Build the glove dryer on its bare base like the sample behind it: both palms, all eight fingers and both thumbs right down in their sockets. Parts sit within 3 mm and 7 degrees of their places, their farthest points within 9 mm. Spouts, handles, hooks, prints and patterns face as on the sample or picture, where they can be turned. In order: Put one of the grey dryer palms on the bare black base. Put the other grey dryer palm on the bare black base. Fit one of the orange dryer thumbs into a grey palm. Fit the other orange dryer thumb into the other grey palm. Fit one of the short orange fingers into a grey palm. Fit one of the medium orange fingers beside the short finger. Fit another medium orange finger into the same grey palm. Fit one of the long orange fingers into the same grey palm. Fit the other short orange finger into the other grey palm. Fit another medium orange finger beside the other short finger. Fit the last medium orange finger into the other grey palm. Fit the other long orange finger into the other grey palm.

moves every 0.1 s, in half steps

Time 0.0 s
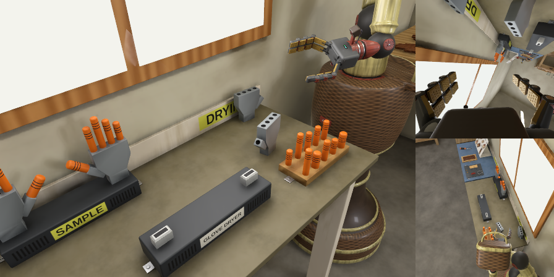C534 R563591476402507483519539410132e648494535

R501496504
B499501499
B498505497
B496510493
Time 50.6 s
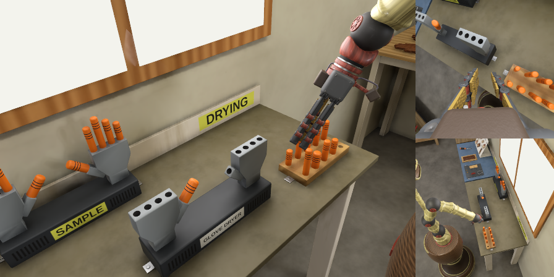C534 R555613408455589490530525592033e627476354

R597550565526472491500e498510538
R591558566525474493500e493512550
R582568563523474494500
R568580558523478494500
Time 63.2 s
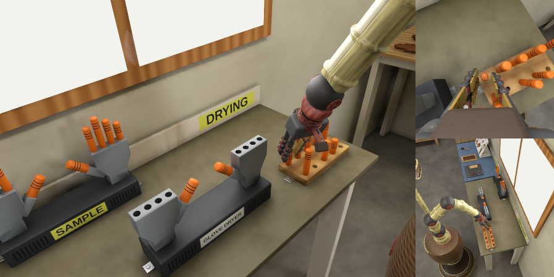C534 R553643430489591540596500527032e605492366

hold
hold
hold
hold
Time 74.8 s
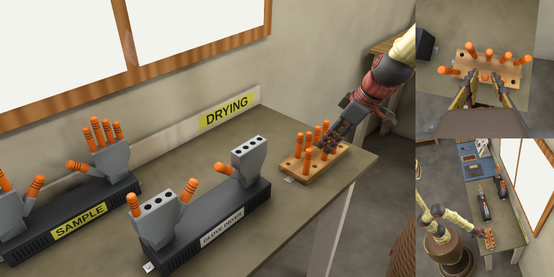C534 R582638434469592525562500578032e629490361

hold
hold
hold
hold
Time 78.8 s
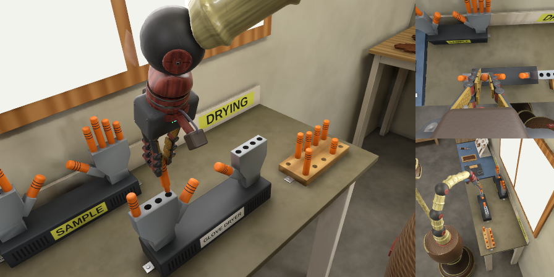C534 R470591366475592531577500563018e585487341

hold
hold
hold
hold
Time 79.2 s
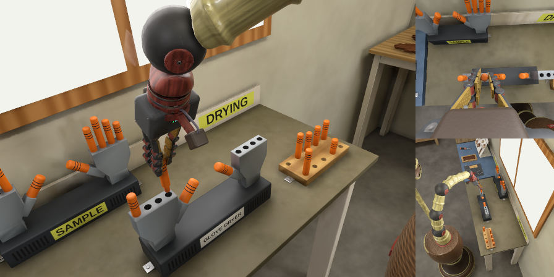C534 R470591366475592530577500564018e585487341

hold
R506494500
hold
hold
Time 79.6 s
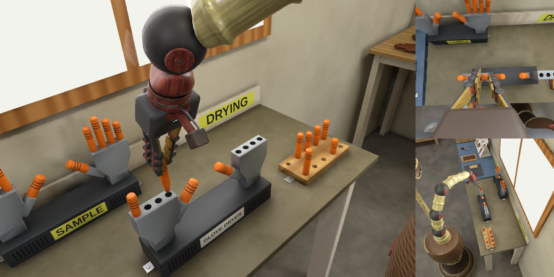C534 R470591366475592530577500564018e586486341

hold
hold
R504504501501500502500
R506512500
R506520498499500502500
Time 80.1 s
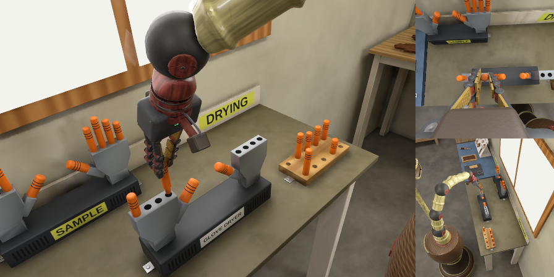C534 R471593366474592530577501564018e585487341

R504518499
R504520499
R504520501
R504526499
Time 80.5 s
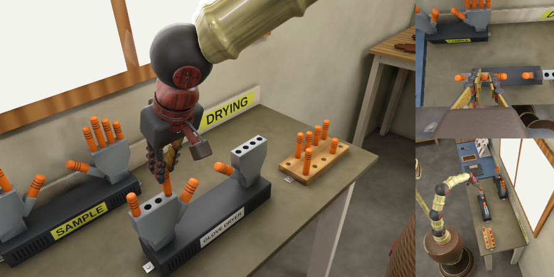C534 R471597366473591530577502564018e585487341

R504528499
R504526499
hold
R504506499
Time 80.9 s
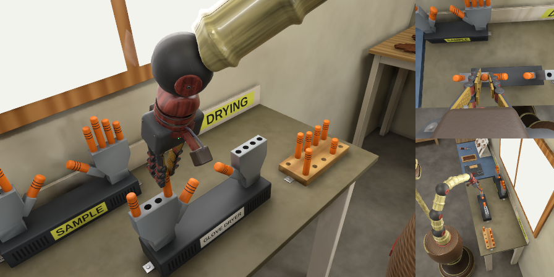C534 R471599366473591530577502564018e583488341

R504500499
hold
R506498500
hold
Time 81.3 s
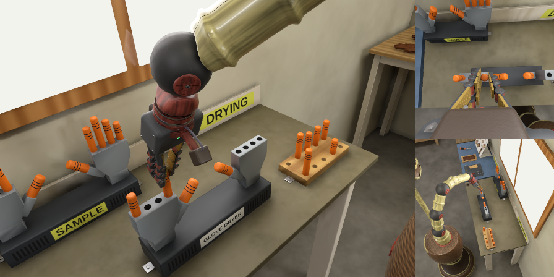C534 R470599366473592530577501564018e583488341

hold
R506498498500500500514
hold
hold
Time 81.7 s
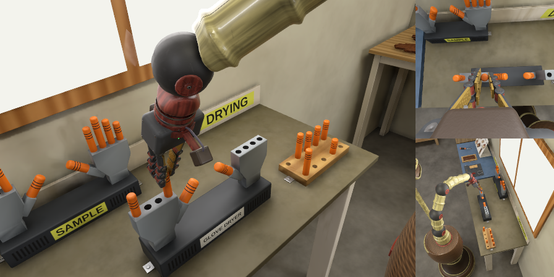C534 R471599366473591530577502564018e584488341

hold
hold
R502496501
hold
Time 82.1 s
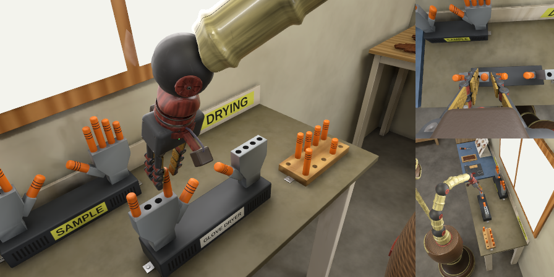C534 R471599366473592530577501564032e584488341

hold
R505488496
R509478493
R519460493
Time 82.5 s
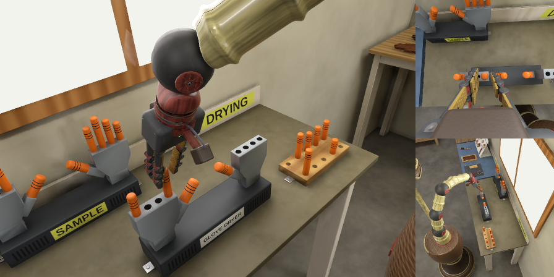C534 R471597365473592530577501564032e585487341

R536446496
R557446511
R580462536
R595484557
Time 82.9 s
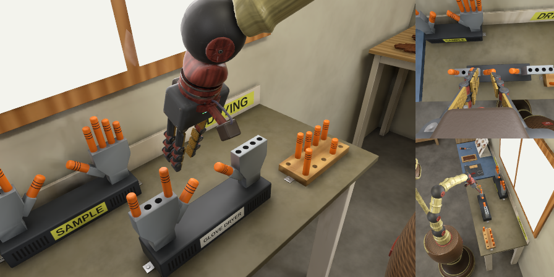C534 R484589369473591530577502564032e596482341

R598500568
R596510571
R592516572501502498500
R590518571
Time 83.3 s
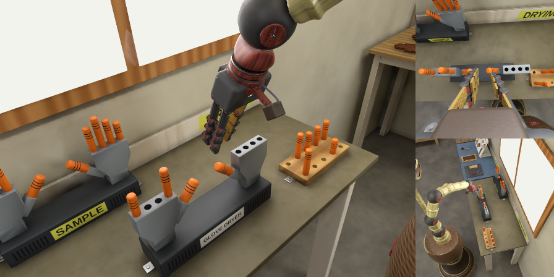C534 R502591384473591530577502564032e610478344

R592522572
R592524572
R591524574
R589526573
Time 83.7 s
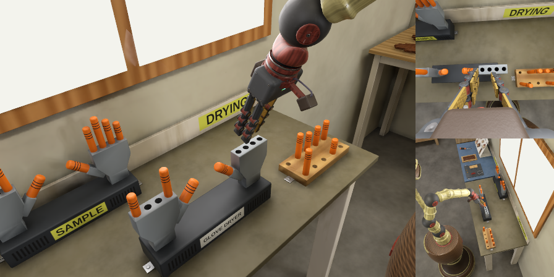C534 R520597398473592530577502564032e620476345

R587528574501500498500
R587530574
R585530576
R587532576
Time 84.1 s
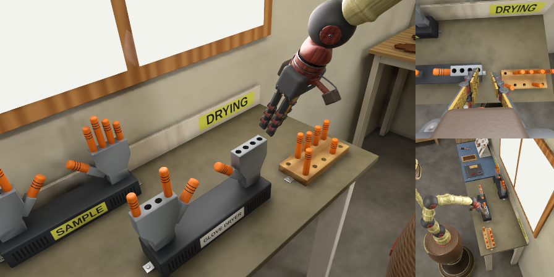C534 R537603413474592530577501564032e625476347

R587534574
R585536574
R585536574
R583538575
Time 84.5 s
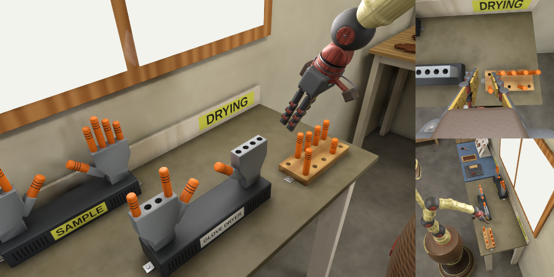C534 R554611428474592530577501564032e626476351

R585540574
R583542575
R583542575
R580546573
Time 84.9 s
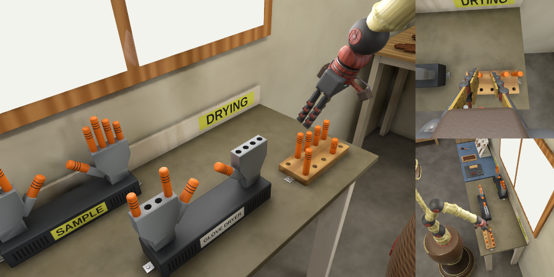C534 R570620442474592530577501564032e625479359

R579550569
R566552559503500497500
R544552540
R522548521
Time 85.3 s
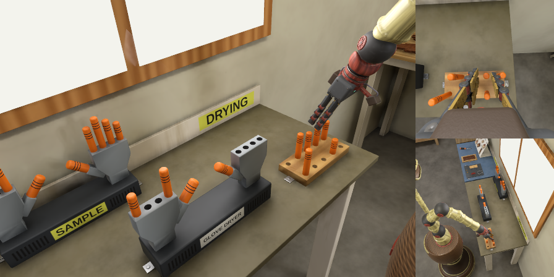C534 R581631453474592531577500564032e625486369

R508542506
R502528499
hold
hold
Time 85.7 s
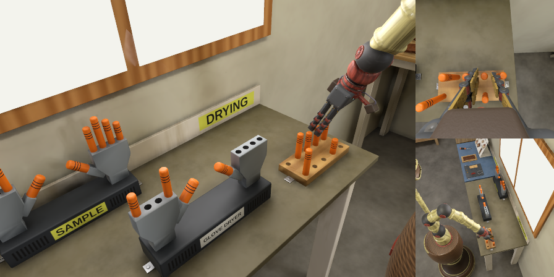C534 R582636453475592531577500564032e624490372

hold
R501498498
R501498498501500502479
hold
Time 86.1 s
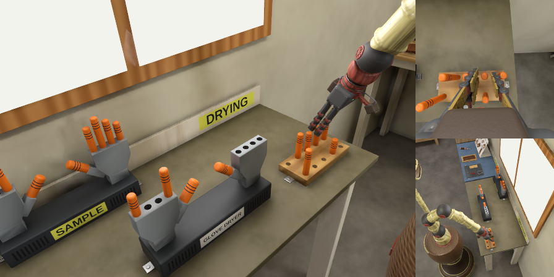C534 R582636453474591531577500564032e624490372

hold
hold
hold
hold
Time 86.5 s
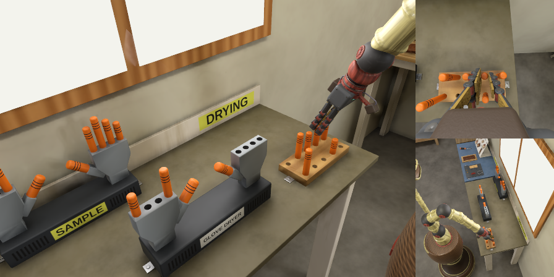C534 R582636453474591531577500564018e625490372

hold
hold
hold
R502498499500500500492
R502496499
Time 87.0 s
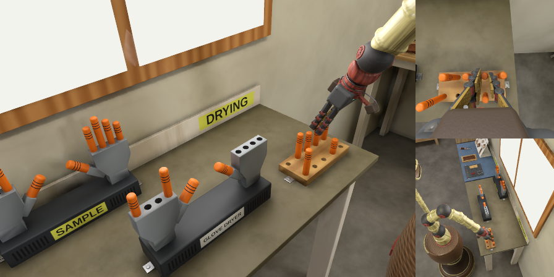C534 R582636453474591531577500564017e625490372

R502484499
R501466498
R499434496
R495410491
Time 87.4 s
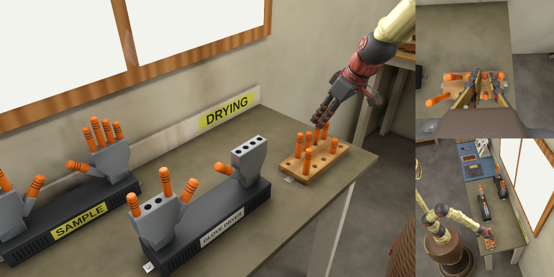C534 R581627453474591532577500564017e626486369

R485394481
R473392468
R457396456
R445406445
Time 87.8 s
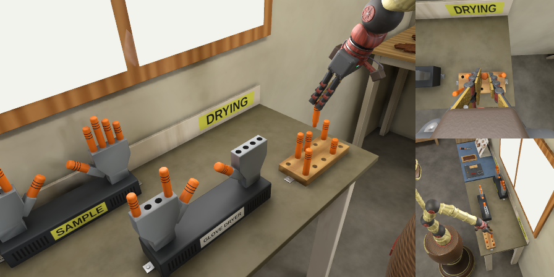C534 R575607446474591532577499563017e630477355

R434420435
R428430428
R425440423498500501500
R422448420
